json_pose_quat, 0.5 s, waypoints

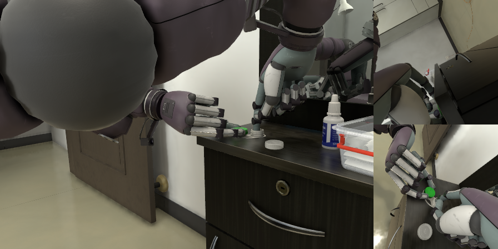R 642 -499 648, -12 -9 -99, 75 64 -15, 0, tips 34 88 105, 28 119 139, 6 31 67, -9 30 62, -21 30 57. L 673 -405 637, 57 -79 -21, 81 59 -2, 12, tips 16 -22 139, 15 -60 140, 7 -38 66, -9 -36 57, -23 -36 51. Camera 92 -680 789, 81 54 -21, 55 -84 -4
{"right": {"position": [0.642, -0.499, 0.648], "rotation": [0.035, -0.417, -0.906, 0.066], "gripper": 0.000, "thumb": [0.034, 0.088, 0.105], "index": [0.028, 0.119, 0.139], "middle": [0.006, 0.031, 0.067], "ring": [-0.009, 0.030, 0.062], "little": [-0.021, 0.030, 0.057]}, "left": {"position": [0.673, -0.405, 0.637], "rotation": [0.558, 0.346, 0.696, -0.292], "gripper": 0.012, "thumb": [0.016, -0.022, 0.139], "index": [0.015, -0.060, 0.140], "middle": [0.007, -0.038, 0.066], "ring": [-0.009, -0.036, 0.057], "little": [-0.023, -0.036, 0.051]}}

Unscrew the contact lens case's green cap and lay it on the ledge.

{"right": {"position": [0.629, -0.492, 0.639], "rotation": [0.050, -0.473, -0.876, 0.083], "index": [0.030, 0.111, 0.142], "ring": [-0.009, 0.030, 0.061]}, "left": {"position": [0.676, -0.405, 0.637], "rotation": [0.559, 0.341, 0.698, -0.289], "gripper": 0.000, "thumb": [0.019, -0.062, 0.124], "index": [0.021, -0.022, 0.119], "ring": [-0.009, -0.037, 0.057], "little": [-0.023, -0.036, 0.052]}}
